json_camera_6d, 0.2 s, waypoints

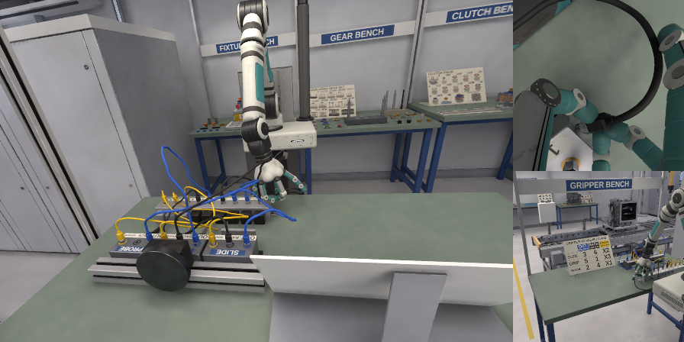R 75 95 814, 32 88 36, -16 42 -89, 10, tips 0 -14 132, 89 -29 145, 8 10 131, -5 11 132, -89 -29 145. Base. Camera 473, -11 -91 -41
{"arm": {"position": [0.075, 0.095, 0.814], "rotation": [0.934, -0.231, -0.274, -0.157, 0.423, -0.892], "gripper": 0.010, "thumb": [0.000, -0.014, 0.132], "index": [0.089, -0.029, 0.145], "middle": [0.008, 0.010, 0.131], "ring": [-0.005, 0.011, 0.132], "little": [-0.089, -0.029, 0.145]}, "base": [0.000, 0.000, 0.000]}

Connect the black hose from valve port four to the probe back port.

{"arm": {"position": [0.072, 0.094, 0.813], "rotation": [0.935, -0.229, -0.271, -0.156, 0.420, -0.894], "gripper": 0.000, "thumb": [0.000, -0.003, 0.124], "index": [0.089, -0.029, 0.146], "middle": [0.002, 0.003, 0.125], "ring": [-0.002, 0.003, 0.125], "little": [-0.090, -0.029, 0.145]}, "base": [0.000, 0.000, 0.000]}
